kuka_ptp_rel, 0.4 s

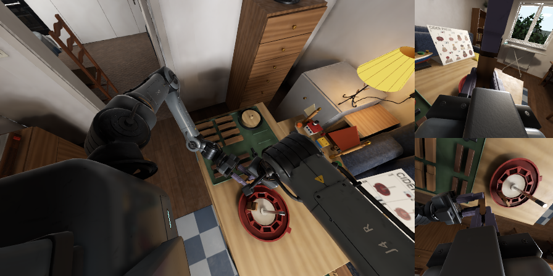R joints 110 -6 -107 97 -69 17 162, 380 92 286, 0 0 -100, 52 -86 0, 11. L joints 45 64 -111 119 38 16 45, 374 100 218, 52 -85 0, -85 -52 0, 33. Torso joints 772. Base. Camera 180 59 824, 14 42 -90, 95 -32 0

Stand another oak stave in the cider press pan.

R: PTP_REL {A1 -0.14, A2 0.18, A3 -0.17, A4 0.12, A5 0.11, A6 -0.19, A7 -0.10}
R: GRIP(0.0)
L: PTP_REL {A1 1.07, A2 -0.19, A3 -1.81, A4 -0.26, A5 1.04, A6 0.18, A7 0.20}
L: GRIP(49.9)
SET_torso({t1 1.4})
